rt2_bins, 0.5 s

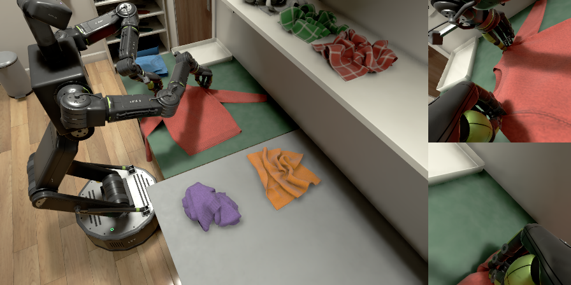R 620 63 871, 1 0 -100, 98 19 1, 0, tips 17 37 123, 23 48 125, 4 45 124, -12 47 122, -28 49 110. L 361 44 915, 0 0 -100, -93 -37 0, 0, tips 14 -59 116, 21 -64 125, 3 -67 124, -12 -63 121, -28 -85 110. Base. Camera 151 -1047 1803, 28 59 -76, 90 -43 0

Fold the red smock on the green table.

0 128 128 135 128 128 128 255 128 128 128 128 128 128 128 128 128 128 128 128 128 128 128 128 128 136 128 128 128 255 128 128 128 128 128 128 128 128 128 128 129 128 128 128 128 128 128 128
